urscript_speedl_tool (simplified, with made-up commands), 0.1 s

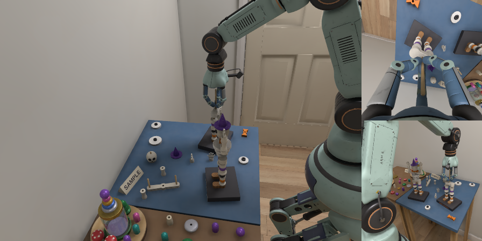R 91 551 857, 0 100 1, -46 1 -89, 2, tips 0 -8 146, 9 5 146, -8 5 147. Base. Camera 1549, -5 59 81, 100 8 0

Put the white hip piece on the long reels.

speedl(in_tool([0.001, 0.000, 0.029, 0.00, 0.00, 0.00]), a=5)
rq_move(255)
set_thumb([0.000, 0.000, 0.000])
set_index([0.000, 0.000, 0.000])
set_middle([0.000, 0.000, 0.000])
set_base([0.000, 0.000, 0.00])
